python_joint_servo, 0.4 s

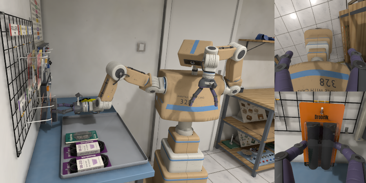R joints 139 50 133 108 -50 -72 -32, 171 -850 155, 21 -98 0, -98 -21 0, 59, tips 0 -37 146, 0 38 146. L joints 160 -16 -111 81 -50 68 -69, 281 -42 238, 0 0 -100, 0 -100 0, 126, tips 0 75 146, 0 -74 147. Torso joints 383. Base. Camera 1189 -555 566, -95 15 -28, 13 99 7
right.servo_j([2.425, 0.876, 2.322, 1.879, -0.878, -1.257, -0.566])
right.gripper.move(0.059)
right.move_thumb(0.000, -0.037, 0.146)
right.move_index(0.000, 0.038, 0.146)
left.servo_j([2.790, -0.284, -1.936, 1.410, -0.871, 1.191, -1.201])
left.gripper.move(0.126)
left.move_thumb(0.000, 0.075, 0.146)
left.move_index(0.000, -0.074, 0.147)
torso.move(0.383)
base.move(0.000, 0.000, 0.000)

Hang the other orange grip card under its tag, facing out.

right.servo_j([2.425, 0.878, 2.323, 1.878, -0.880, -1.258, -0.567])
right.gripper.move(0.077)
right.move_thumb(0.000, -0.050, 0.146)
right.move_index(0.000, 0.050, 0.146)
